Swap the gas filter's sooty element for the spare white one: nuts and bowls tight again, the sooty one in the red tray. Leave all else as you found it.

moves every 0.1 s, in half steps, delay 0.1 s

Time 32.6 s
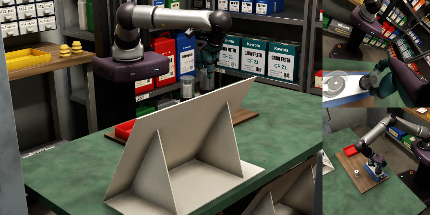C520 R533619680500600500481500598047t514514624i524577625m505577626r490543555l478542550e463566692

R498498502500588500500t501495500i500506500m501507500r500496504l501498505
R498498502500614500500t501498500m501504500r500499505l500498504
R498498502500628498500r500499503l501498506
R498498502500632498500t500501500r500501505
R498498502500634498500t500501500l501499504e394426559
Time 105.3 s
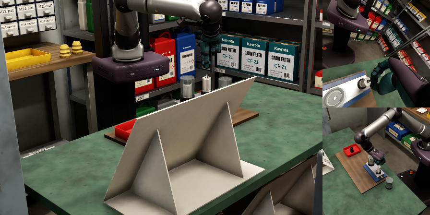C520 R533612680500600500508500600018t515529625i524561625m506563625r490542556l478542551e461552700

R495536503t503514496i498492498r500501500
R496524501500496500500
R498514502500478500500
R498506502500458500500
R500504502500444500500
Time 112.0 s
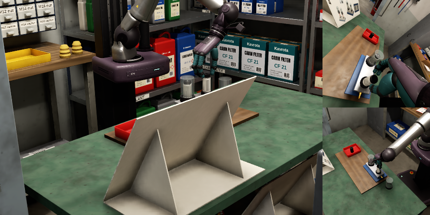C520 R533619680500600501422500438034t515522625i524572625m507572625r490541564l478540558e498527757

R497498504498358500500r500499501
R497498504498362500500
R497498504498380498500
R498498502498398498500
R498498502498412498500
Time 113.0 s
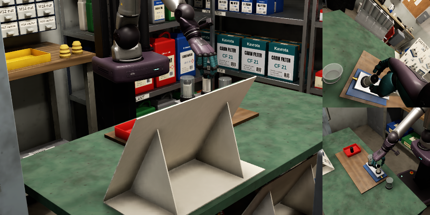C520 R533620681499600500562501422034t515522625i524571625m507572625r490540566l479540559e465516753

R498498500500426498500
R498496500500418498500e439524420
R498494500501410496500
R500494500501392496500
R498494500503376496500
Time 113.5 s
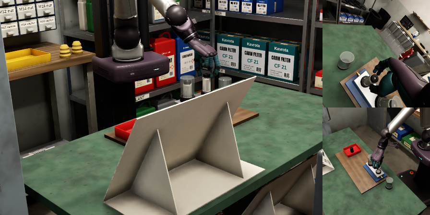C520 R532620681498600500594502465034t515522625i524571625m507572625r490540566l479540559e453520739

R498496500502366498500
R496498499502362498500
R496500499502360498500
R496500499502360500500
R496502499502360500500
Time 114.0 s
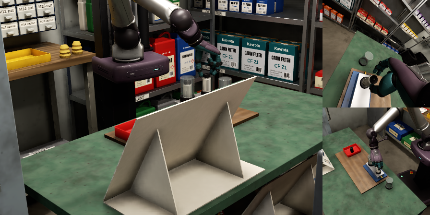C520 R533619681500600499584500554034t515522625i524571625m507572625r490540566l479540559e448535715

R496502499502370502500
R496502501502410502500
R496500501502452502500
hold
R498500502500494502500
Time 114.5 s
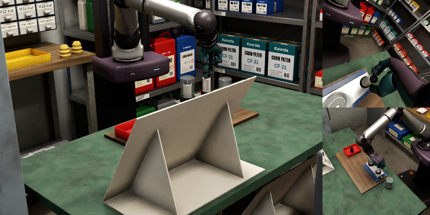C520 R533619680501600500522500598034t515522625i524571625m507572625r490540566l479540559e460549702

hold
Rt500502500i500499500
R498498502500498500500t500505500i500495500m500496500
R498498502500496500500t500505500
R498498502500494500500t500505500i500495500m500496500
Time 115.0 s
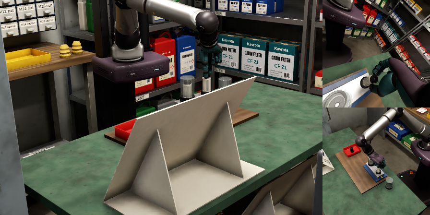C520 R533619680500600500519500598031t515524625i524570625m507571625r490540566l479540559e461549702

Rt500505500i500495500m500496500
Rt500505500i500495500m500496500
Rt500499500i500495500m500496500
Ri500501500m500495500
Rt500507498i500498499m500499499
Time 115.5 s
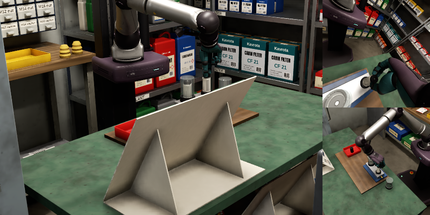C520 R532619680500600500517500599021t515528625i524564626m507565625r490540566l479540559e461550701

R498500500500530500500t501514497i499496499m500498499r500500498l500500498
R498500500500574500500i499495499r500500497
R500498502498614500500t500510498l501500497
R500498502500634500500t501510497i499494498m499495498r500500497
R500500502500642500500t501512497r500500497l501501498
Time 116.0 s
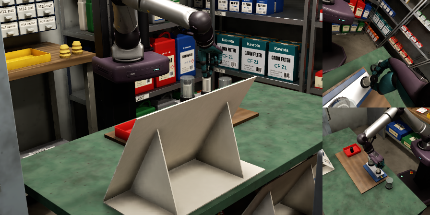C520 R532619680499600500547500588019t515530625i524563626m507565625r490540563l479540557e455544705

R500500500500644498500l500500498
R498500500498646498500t502514496r500500497l500500498
R498500500498646498500t502515495i499494498m500495498l500500498
R498500500498632500500t503516495r500501497l500501498
R498498500498612500500l500501498
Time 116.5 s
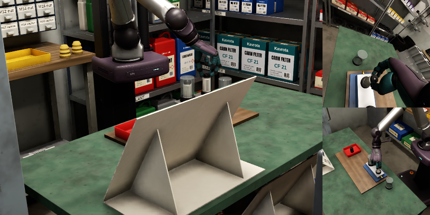C520 R533620681499600501600501505018t514530624i524562625m506564625r490540559l479540554e448526727

R498498500498594500500t503515496
R498498500496584499500r500501499l500501499
R498498500498576500500
R498498500498568500500
R498498500498564500500t503514496i498492498r499501499
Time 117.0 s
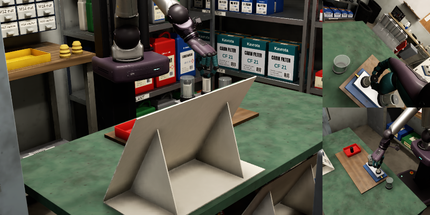C520 R533620681499600501579501439018t515530624i524563625m506564625r490541557l478542551e460517747

R498498500498562500500t503513496i498493498
R498498500498564500500
R498498500500570500500
R498498500500578500500
R496498499498584500500
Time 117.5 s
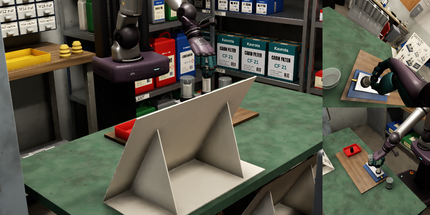C520 R533620681500600501544501410018t515530624i524563625m506564625r490542556l478542551e471516759

R496498497498600502500
R496498497498618502500
R496498497498634502500
R496498499498642502500t501515496i499492498r500501499
R496498499498646500500
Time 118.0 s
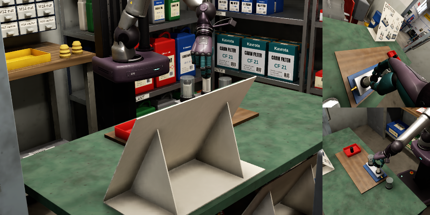C520 R533620681500600501472501404018t516529624i524563625m506563624r490542556l478542551e488521765

R498498502500646500500
R498500502500646500500
R498500502502646500500
R498500502502646500500
R496500501504642499500
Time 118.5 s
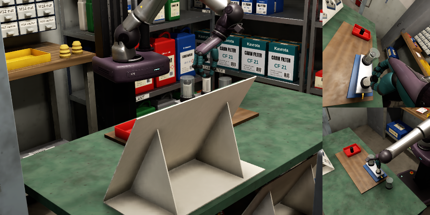C520 R533620680500600498403500476018t514529624i524562625m506563624r490543556l478542551e510537758

R496500501504606499500
R496498501504562499500
hold
hold
hold
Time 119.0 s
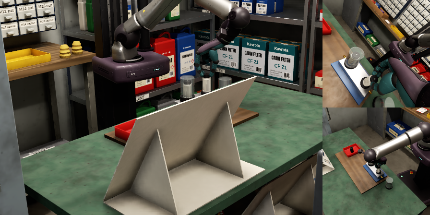C520 R533620680499600499409499542018t514529624i524562625m506563624r490543556l478542551e516547746

hold
R498500502503502496500t502510498i499496499m500497499
R498500502501506496500t500502500i500499500m500499500
Rt500498500i500502500m500502500
R498500502502500498500t500496500i500504500m500504500
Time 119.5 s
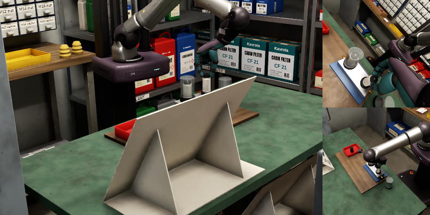C520 R533620680499600499411500545020t514528625i524563626m506564625r490543556l478542551e516547745

R498500500502484498500t500493500i500508500m500508500r500499501l500499501
R498500500500462498500i500508500m500506501r500499502l500500503
R498498500500426498500t501497500i500505500r500498506l501498505e485466542
R498498502500394500500r500499504l500499503
R498498502500372500500l501498504
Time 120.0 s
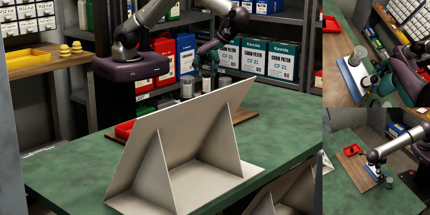C520 R533620680500600500402500521035t515522625i524571625m506571625r490541560l478540555e515545748

R498498502500362500500r500498503
R498498502500360500500r500498503l501499503
R498498502498358500500t500501500r500499503
R498498502498358500500l500500502
R500500502498358500500r500501501
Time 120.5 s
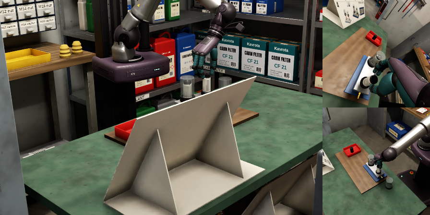C520 R532620680500600501428501431034t515522625i524571625m506571626r490539564l479539559e502530762

R499500504498358500500r500501501
R499500504498362500500r500501501
R499498504498380498500
R497496504498400498500r500500501
R498496502498414498500
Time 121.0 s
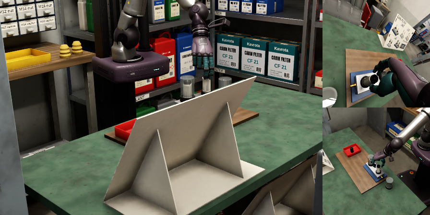C520 R533620681499600501514501401034t515523625i524571625m506571626r490540566l478539560e481518763

R496496499498422498500
R496496499498428498500
R496494497498432498500
R496494497498434498500e449500453
R498496498498434498500
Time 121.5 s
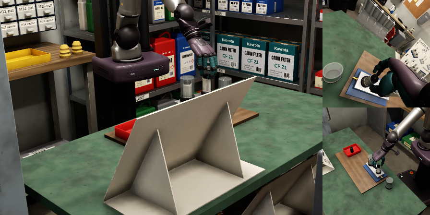C520 R533620681499600501563501423034t515523625i524571625m506571626r490540566l478539560e467516755

R498498500500428498500
R498498500500420498500
R498494500501412496500
R500494500501396496500
R500494500503380496500
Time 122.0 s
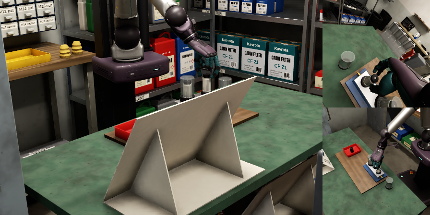C520 R532620681498600500595502468034t515523625i524571625m506571626r490540566l478539560e457519742

R498496500503366496500
R496496499502362498500
R496498499502360498500
R496500499502360500500
R496502499502360500500
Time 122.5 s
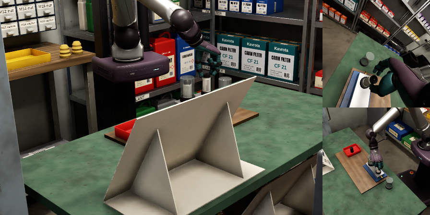C520 R533619681500600499581500558034t515523625i524571625m506571626r490540566l478539560e452531719

R494502499502364500500
R496502499502400502500
R496500499502444502500
hold
hold
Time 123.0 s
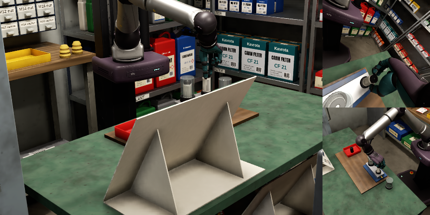C520 R533620680501600500522500598034t515523625i524571625m506571626r490540566l478539560e463545705

R498500502500498502500
hold
hold
R498500502500498500500t500506500i500495500m500495500
R498498502500494500500
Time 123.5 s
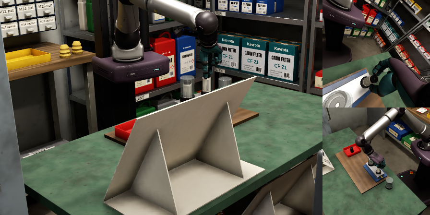C520 R533620680500600500520500598033t515523625i524571625m506571626r490540566l478539560e464546705

Rt500506500i499494500m500494500
Rt500506500i499494500m500494500
Rt500501500i500494500m500494500
Ri500494500m500499500
Rt500507498i500498499m500497498r500500499l501500499
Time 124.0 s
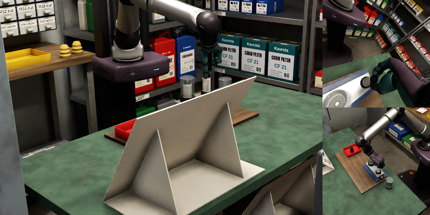C520 R533620680500600500518500598021t515528625i524563626m506564626r490540566l478539560e464546704

R498500500498508500500t501514496i499497498m500495497r500500497l501500497
R498500500498546500500t501516495i499496497m500494497
R500500502500590500500t501514496i499494498r500500497l501500497e450448540
R497498504500622500500r500500497l501500497
R498498502500638498500m500493498
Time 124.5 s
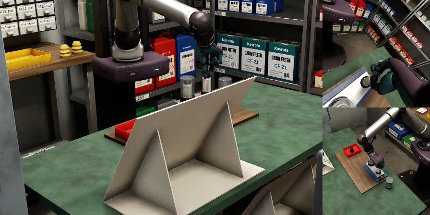C520 R533620680499600500546500589018t515530624i524563625m506564625r490540563l479539557e460543707

R498498502500642498500t501515496r500500497l500500498
R498498502500644498500i499493498r500501497l500500498
R498498502500644500500l500500498
R498500502498642500500r500501498l500501498
R498500500498626500500
